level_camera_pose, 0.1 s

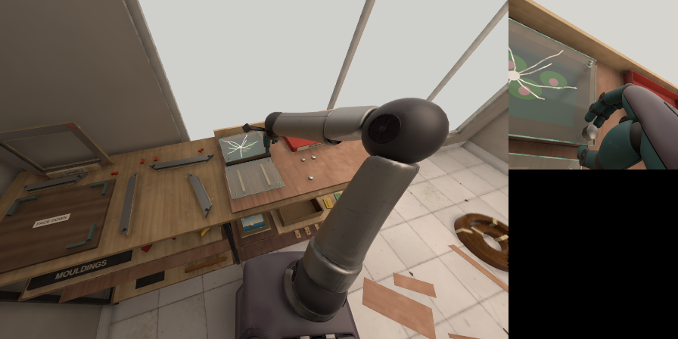R 61 545 583, 0 100 -3, 3 3 100, 33, tips 15 23 124, 24 70 125, 6 71 125, -10 40 66, -21 39 59. Base. Camera 612, 0 77 64, 100 0 0
R515636396500600497503503600033t500500500i500500500m500500500r500500500l500500500 B500500500

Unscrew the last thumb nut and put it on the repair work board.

R515635397500600500563500578034m500501500
